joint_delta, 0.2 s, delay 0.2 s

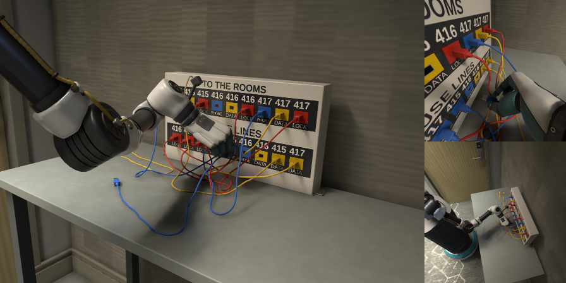R joints 15 33 76 -17 -86 132, 435 -618 946, 45 -34 -83, -60 -80 0, 3, tips 17 33 125, 16 57 126, 6 45 63, -10 43 56, -22 42 51. Torso joints 438. Base. Camera -468 -548 1219, 97 -3 -26, -3 -100 3

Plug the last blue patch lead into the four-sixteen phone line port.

R567506374496585478497t500522492i504478491m500500500r500500500l501499500 B500500500
